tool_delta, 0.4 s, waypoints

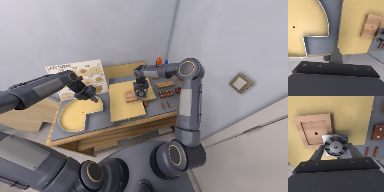R -23 617 507, 0 100 -1, 97 0 26, 81. L -329 539 380, 26 96 6, 93 -26 25, 0. Base. Head -14 52. Camera 739, 0 79 61, 100 0 0

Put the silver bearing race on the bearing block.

R537430514500501500489 L500500500500500500501 B500500500
